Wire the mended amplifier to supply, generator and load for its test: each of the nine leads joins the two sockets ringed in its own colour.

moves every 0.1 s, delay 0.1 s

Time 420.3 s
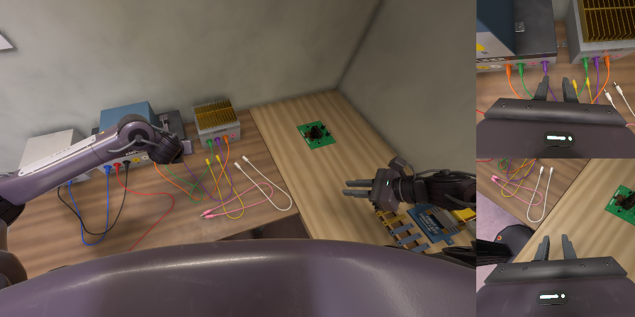C558 R581637310446578532550500586024e624519243 L443642349493582556599500514027e383577270

R474513479498483496500 L456488476504510500500
R475513480498483497500 L456488476504510500500
R477512481499484497500 L456488475504509500500
R480510483499487497500 L457488475504509500500
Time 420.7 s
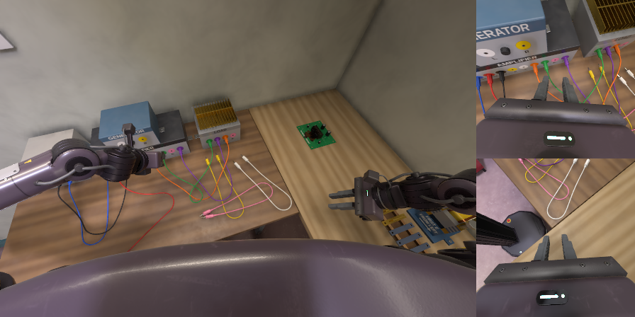C558 R570643301444582515525500597024e626525248 L425637338501579561600500498027e369560245

R484508486500490497500 L457487476504510500500
R491504492500494498500 L457487476504510499500e506459455
L457488475504510499500
R500500499 L457488475504509499500
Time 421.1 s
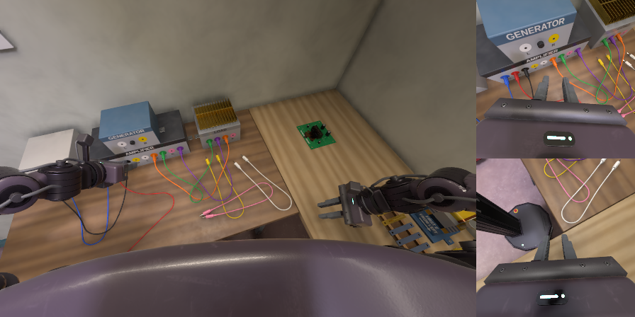C558 R563647296446584506510500600024e628530251 L406632327511576565599500483027e369540223

L459489475504509499500
L464489479504509499500
L469491482503507499500
L476494485502505499500
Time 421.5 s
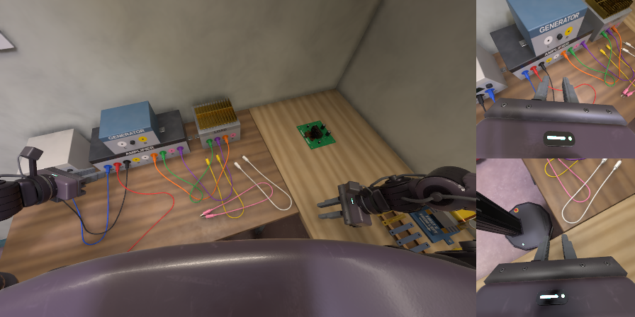C558 R563647296446584505509500600024e628530251 L388626317521571567595500470027e375528212

L482495488501504499500
L491497493
L498499498
hold
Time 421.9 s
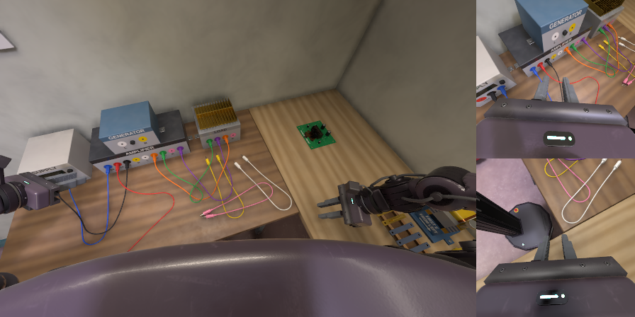C558 R563647296446584505510500600024e628530251 L380624312526570567593500464027e377525209

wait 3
R500500499 L501499499
hold
R500500499 L501499500
hold
hold
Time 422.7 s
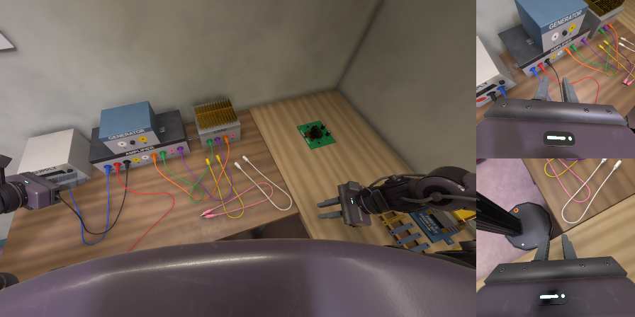C558 R563647296446584505510500600024e628530251 L381624312526570567593500464027e377525209

hold
B500502502
B500508508
B500516517
B499524526
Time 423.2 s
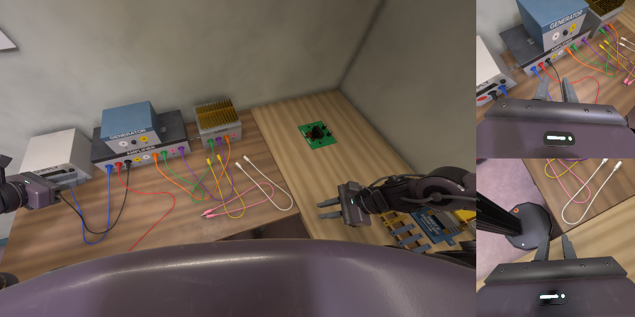C558 R562647296446584505510500600024e627530251 L380624312526570567593500464027e376525209

B498532535
B498539543
B498545549
B497551555
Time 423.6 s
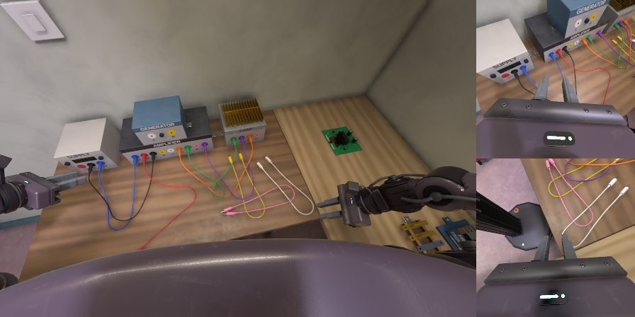C558 R562647296446584505510500600024e627530251 L380624312526570567593500464027e376525209

B496555560
B496558564
B496560567
B496562568
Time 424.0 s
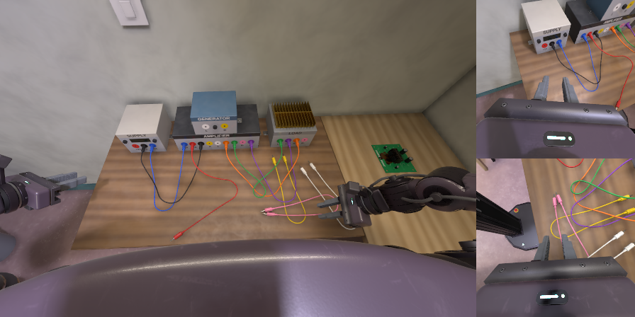C558 R563647296446584505510500600024e628530250 L380624312526570567593500464027e377525209

B495562568
B495562568
B496559565
B496556562
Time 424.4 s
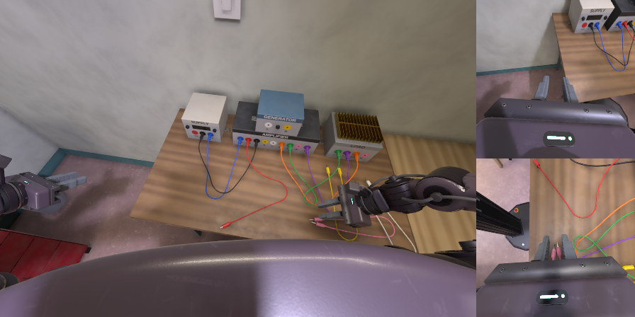C558 R563647296446584505510500600024e628530250 L381625312526570567593500464027e377525209

B496552557
B497547552
B498541545
B499535538
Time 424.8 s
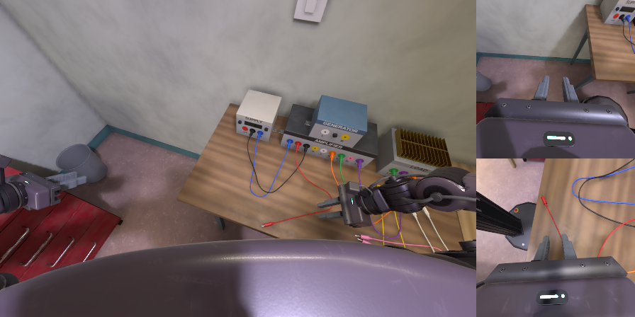C558 R563647296446584505510500600024e629530251 L381625312526570567593500464027e378525209

B499527530
B499519521
B500511512
hold
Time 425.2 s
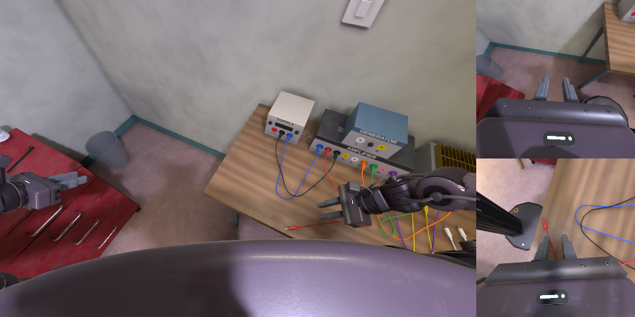C558 R564647296446584505510500600024e629530251 L381625312526570567593499464027e379525209

hold
hold
hold
hold
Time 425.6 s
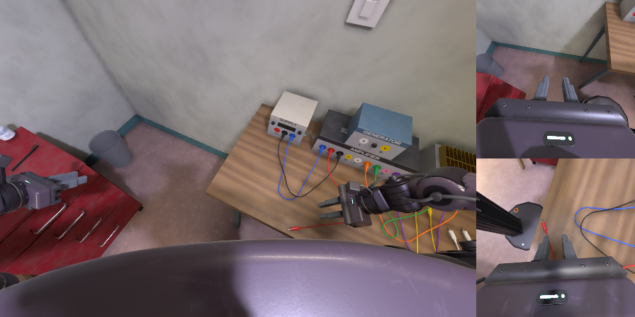C558 R563647296446584505510500600024e627530251 L381624312526570567593500464027e377525209

hold
hold
hold
hold
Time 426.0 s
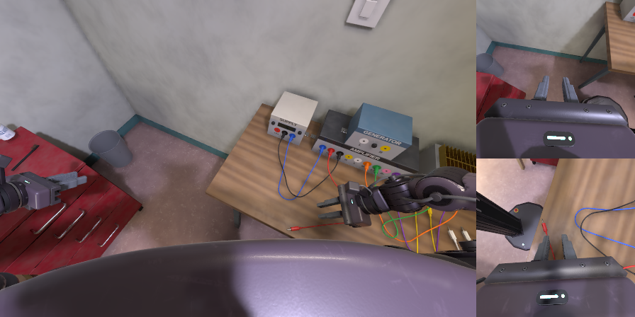C558 R563647296446584505510500600024e628530251 L381624312526570567593500464027e377525210

R494503495500497500500
R487507491500494499500
R482511487500492498500
R480514486500490497500
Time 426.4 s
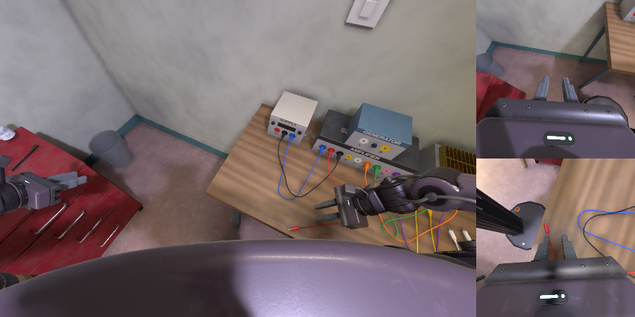C558 R560648294446584503505500600024e628533252 L381624312526570567593500464027e377525210

R481520486500489497500
R486523489500490498500
R493523493500493499500
R498520497500496499500
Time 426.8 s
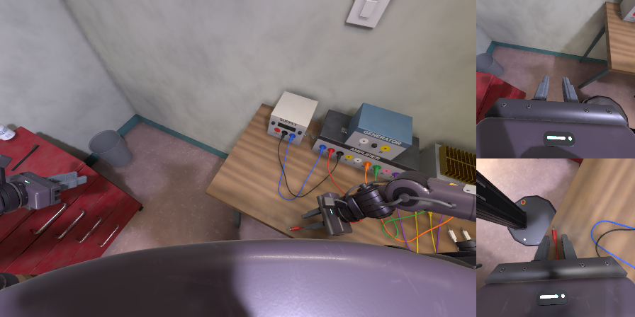C558 R552657289450586495490500599024e630549253 L381624312526570567593500464027e377525209

R500511498
hold
hold
hold
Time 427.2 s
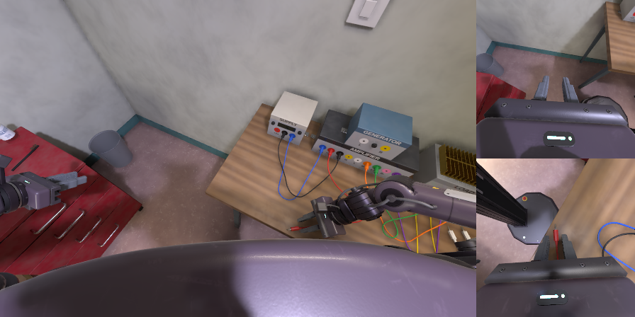C558 R552662288451587493486500599024e630556253 L381624312526570567593500464027e377525209

hold
hold
R501500501
hold
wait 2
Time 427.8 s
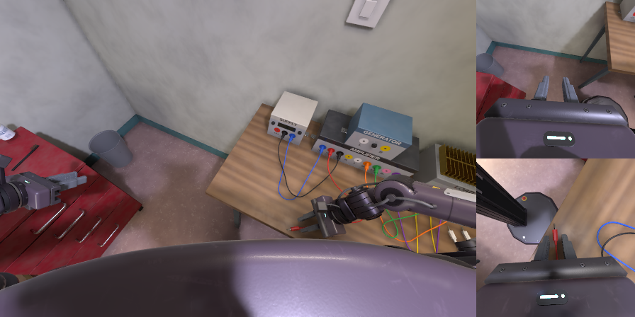C558 R552662288451587493486500599024e630556253 L381624312526570567593500464027e377525209

R498506498
R495514498
R495517498
R497517499
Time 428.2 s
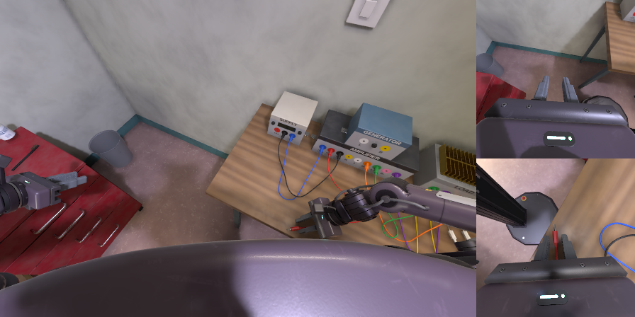C558 R550666288450587493486500599024e629560253 L381624312526570567593500464027e377525210

R498514499
R500511498
R501506498
R500502499
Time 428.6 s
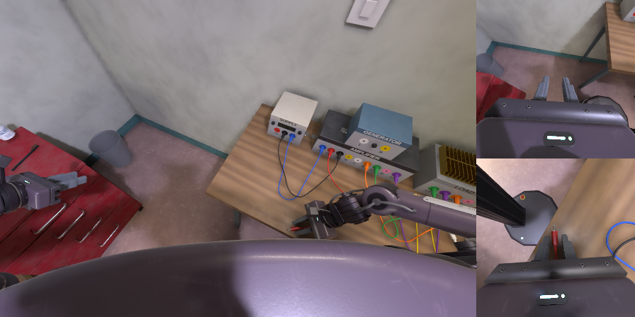C558 R550672288451587493486500599024e628566253 L381624312526570567593500464027e377525209

hold
R500499500500500500476
hold
hold
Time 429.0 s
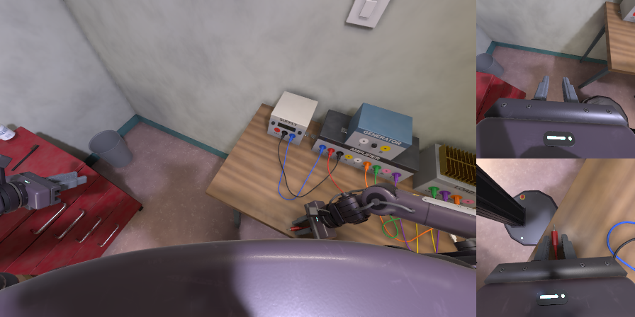C558 R549672288451587493486500599024e628567253 L381624312526570567593500464027e377525209

R501500499
hold
hold
hold
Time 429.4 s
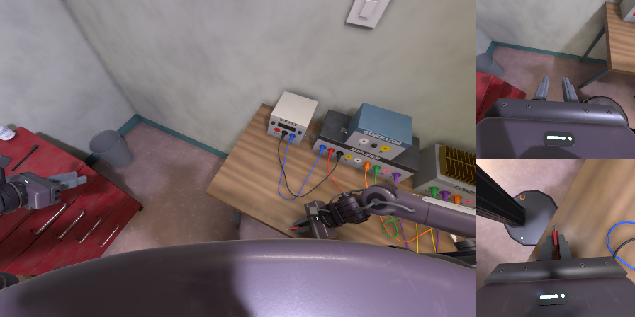C558 R550672288451587493486500599012e628567253 L381624312526570567593500464027e377525209

hold
R501495499
R501486499
R502475500501502500500
R503466502501506500500
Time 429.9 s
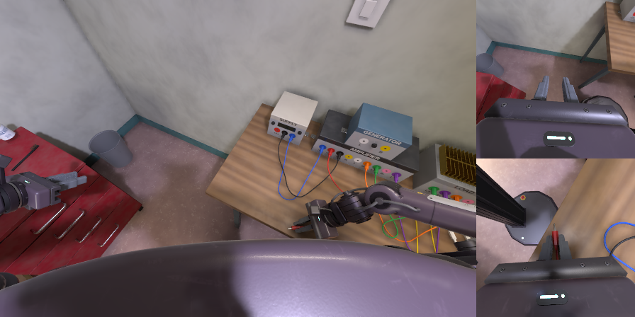C558 R550668288451587493487500599012e628564253 L381624312526570567593500464027e377525209

R502465505500511501500
R500468509500515501500
R498473514500517500500
R497478520500518500500
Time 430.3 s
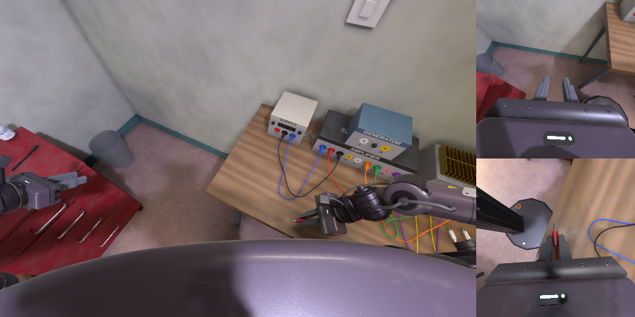C558 R550654291450587503505500600012e630547253 L381624312526570567593500464027e377525210

R495483525500518501500
R495489528500518500500
R494493529500518500500
R494497529500518500500
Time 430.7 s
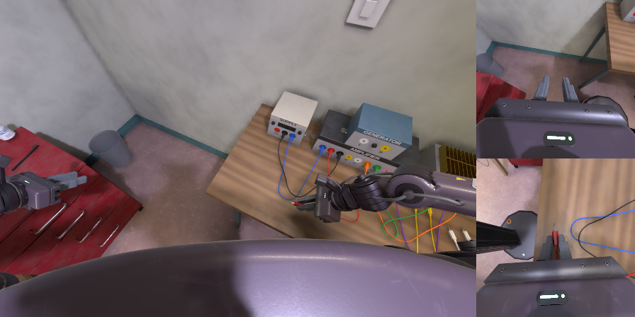C558 R548647303453587516532500595012e630544253 L381624312526570567593500464027e377525210

R494499529501518500500
R493499530501518500500
R493499529500518500500
R494500529500518500500
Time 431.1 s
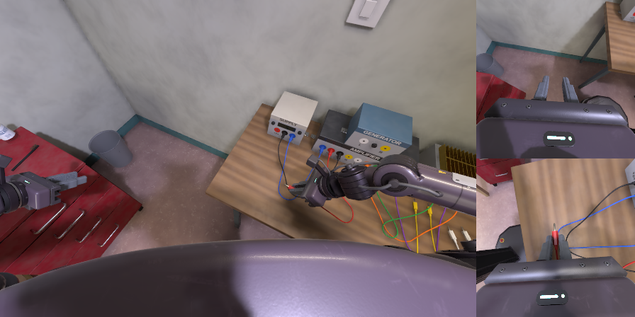C558 R544647316459586529557500582012e630556254 L381624312526570567593500464027e377525209

R494500529500518500500
R494499529500518499500
R494499529500518499500
R494500528501518500500
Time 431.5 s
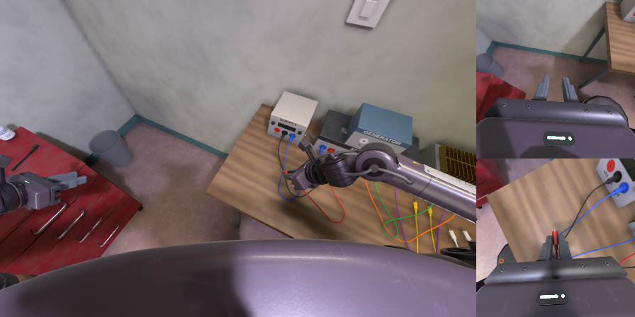C558 R541647330469587539578500563012e625573259 L381624312526570567593500464027e377525209

R494500528501518500500
R495499528500518500500
R495499528500518500500
R495499528500518500500
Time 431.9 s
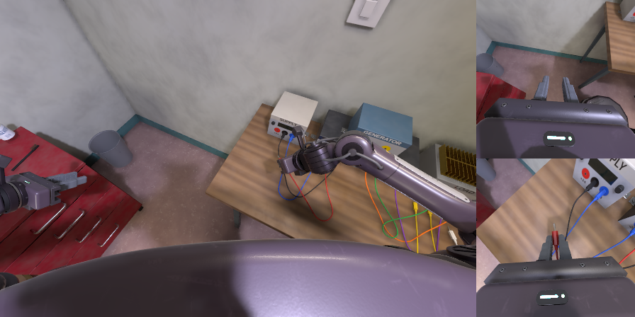C558 R538647342480587546592500539012e617587266 L381624312526570567593500464027e377525209

R494499528500518500500
R494499528500518499500
R495500527500518499500
R496501527500518500500
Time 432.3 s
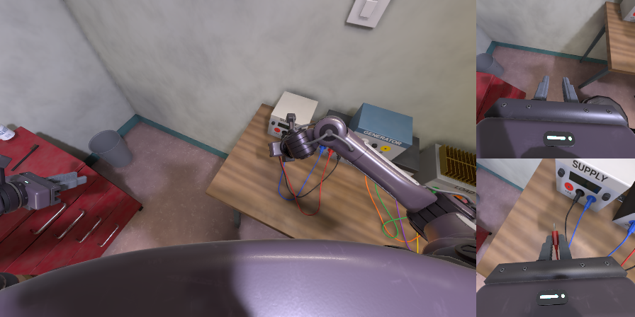C558 R535647355494587549599500512012e604596277 L381624312526570567593500464027e377525209

R496502527501518500500e470507523
R497504527501518500500e470505522
R499507526500518500500e472504519
R500511524500518500500
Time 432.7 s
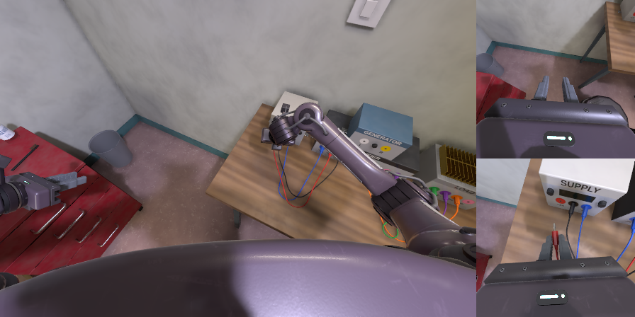C558 R533649368508587549599500484012e590600286 L381624312526570567593500464027e378525209

R502515521501517500500
R504520518501516500500
R506521515501512500500
R506520511500507501500
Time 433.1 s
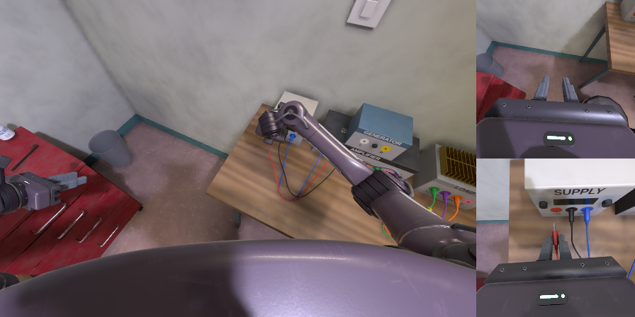C558 R534657377521587545591499459012e581601292 L381625312526570567593500464027e378525209

R506514506500503501500
R503506502
hold
hold
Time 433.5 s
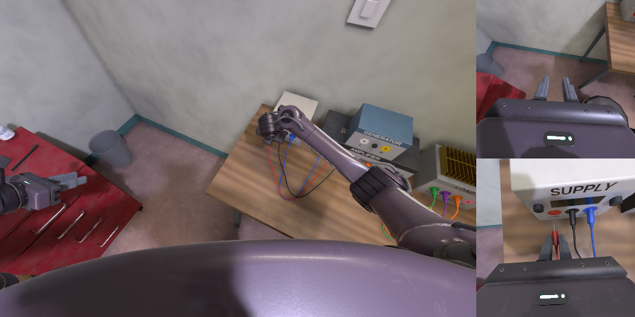C558 R535662380522587544590500456012e580600294 L381624311526570567593500464027e378525209

hold
hold
R501499498
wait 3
R504499503
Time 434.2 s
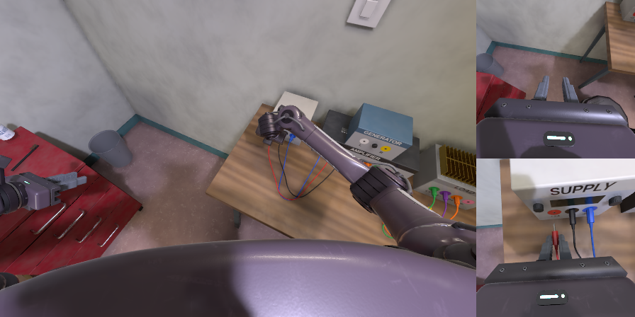C558 R535662380522587544590500456012e580600294 L381624312526570567593500464027e378525209

R506499507500501500500
R507499508
R505499507
R505499507
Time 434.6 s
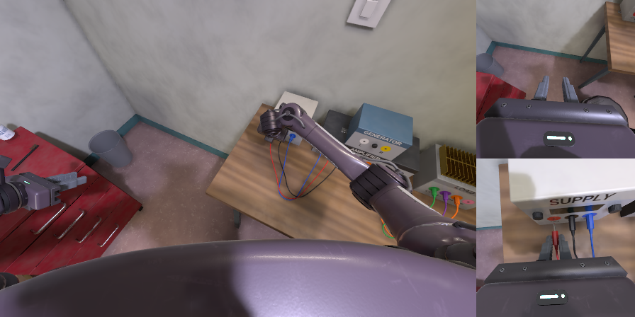C558 R537662383523587544589500455012e579599295 L381625312526570567593500464027e378525209

R505498506
R504499505
R504499505
hold
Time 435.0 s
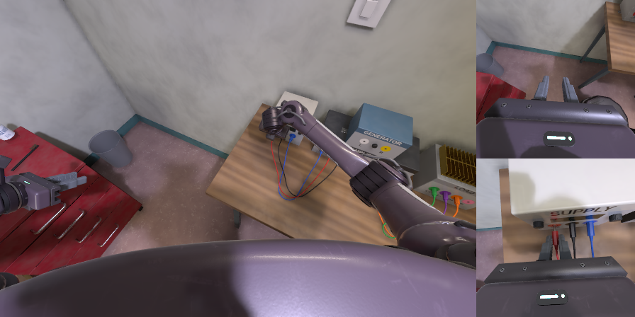C558 R539662386523587544589500455012e579597296 L381624312526570567593500464027e378525209

hold
hold
R503499503
R505499505
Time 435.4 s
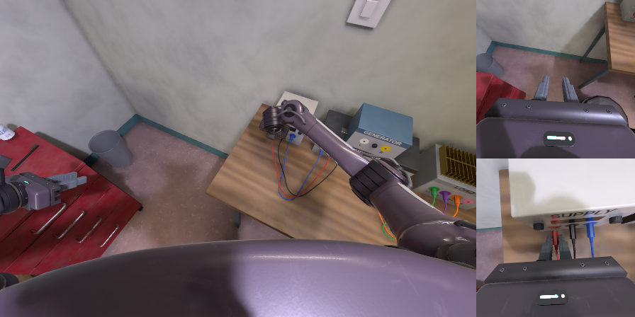C558 R539662386523587544589500455012e579597297 L381624312526570567593500464027e378525209

R506498507501500500500
R508497508502501499500
R509497510
R509496509503501499500
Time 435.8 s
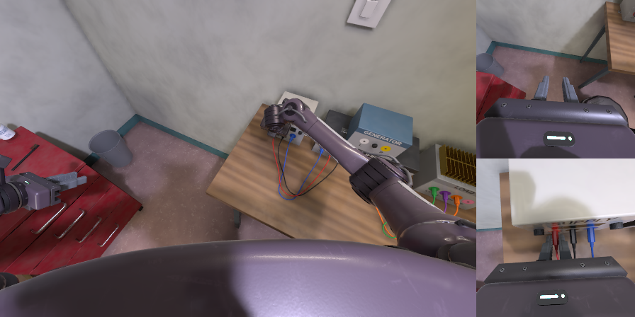C558 R540662389522587544589500455012e579596298 L381625312526570567593500464027e378525209

R509496509
hold
R506497506502501499500e501495504
R503498502501501500500e500496503
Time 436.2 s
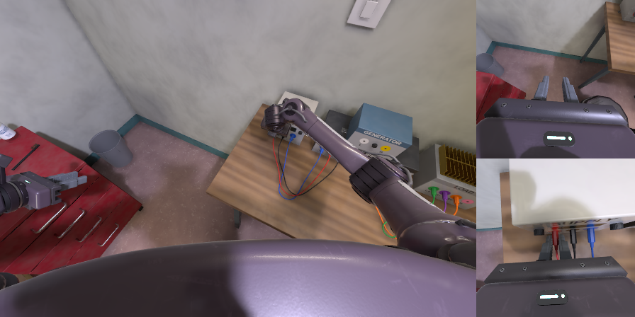C558 R541662389522587544590500456012e579596299 L381625312526570567593500464027e378525210

R501499499
R500500497500501500500
hold
hold
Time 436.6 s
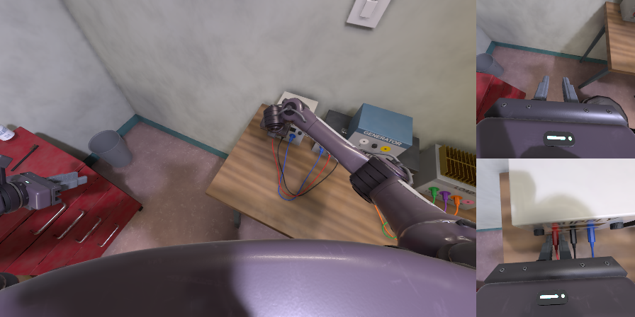C558 R540662388522587544589500455012e579596298 L381625312526570567593500464027e378525209

hold
hold
R500500497500500500512
hold
R500500497499500501500
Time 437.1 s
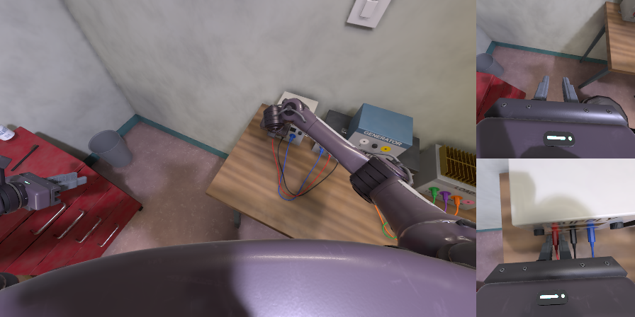C558 R540662388523587544589500455012e579596298 L381625311526570567593500464027e378525209

hold
hold
R500499499500500500500
R500498498
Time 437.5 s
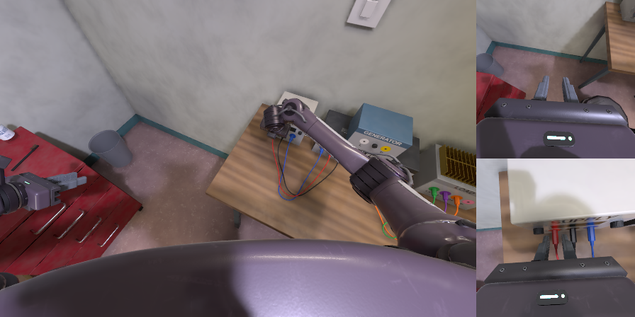C558 R540662388522587544589500455024e579596298 L381625311526570567593500464027e378525209

R499490494
R498481489
R501475480500497500500
R507474471500494500500
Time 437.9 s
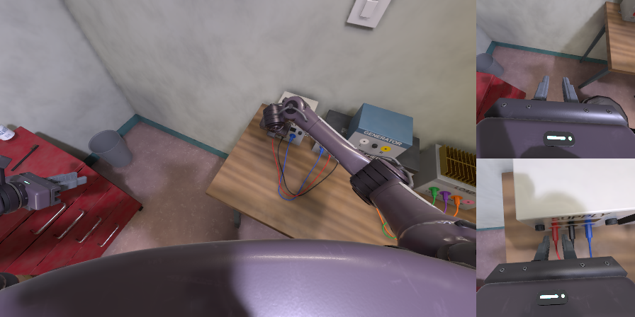C558 R539658385522587544589500455024e579597296 L381625311526570567593500464027e378525209

R517480465500491500500
R525488462500487500500e536502473
R530496462500485500500e547492469
R532500463499485500500
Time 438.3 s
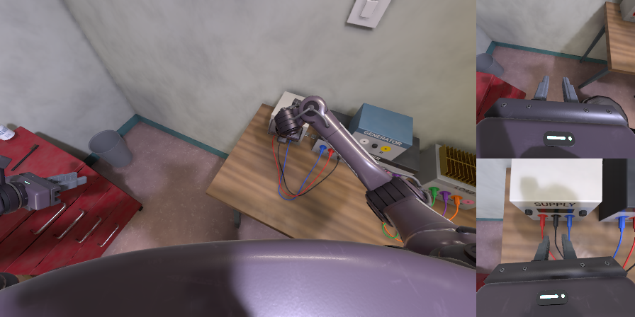C558 R545649371516587547595500468024e591600286 L381625311526570567593500464027e378525209

R532501463499484500500
R531501463500484500500
R530500463500484500500
R530500463500484500500
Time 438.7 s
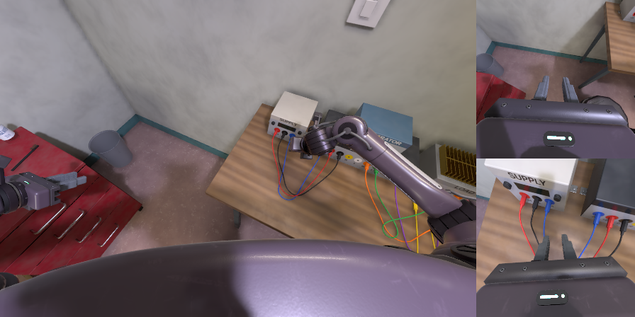C558 R559649356505587549600499492024e612591269 L381624312526570567593500464027e377525209

R531501464500485501500
R531501464500485501500
R530500464500484500500
R529500463500484500500
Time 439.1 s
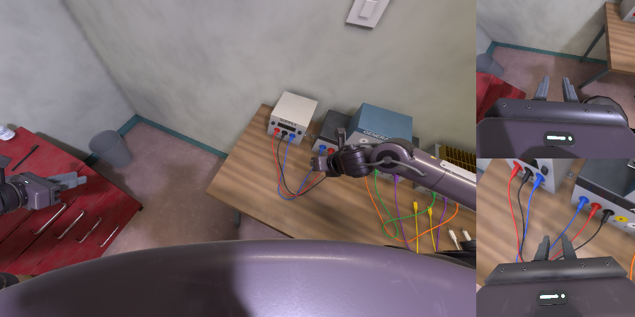C558 R572650340492587549599500516024e628563255 L381624312526570567593500464027e377525209

R530500463500484500500e495423502
R531499464501485500500
R531499464501485501500
R532499463500485501500
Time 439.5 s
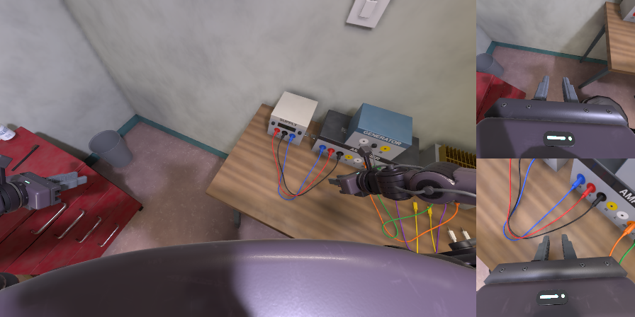C558 R585650324481587545592499539024e627530254 L381625312526570567593500464027e377525209

R532500463500484500500
R531501463501484500500
R530500463501485500500
R530500462500485500500
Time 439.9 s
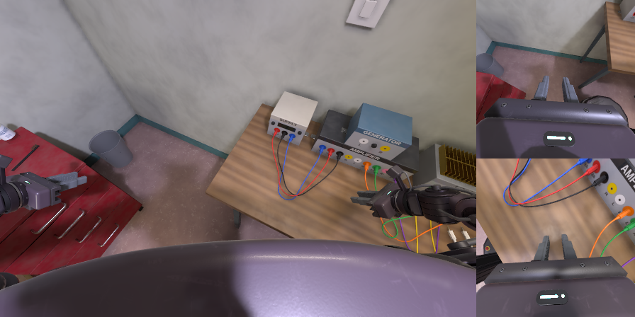C558 R599650308470587540580500560024e623518255 L381625312526570567593500464027e377525210

R530501462500484500500
R531501462500484500500
R531501462500485501500
R530501461500485501500
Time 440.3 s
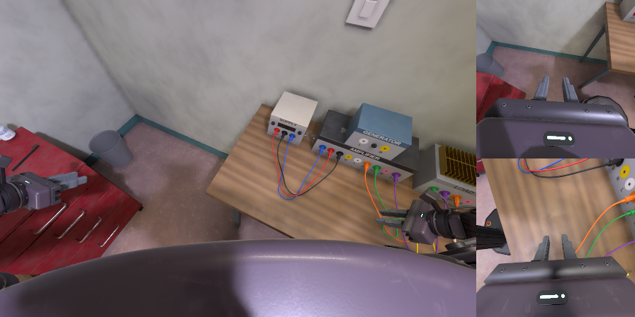C558 R613650292462587532563499578024e622516256 L381625312526570567593500464027e377525210

R530503462500485500500
R530506463500485500500
R525513468500486500500
R520520474500488500500
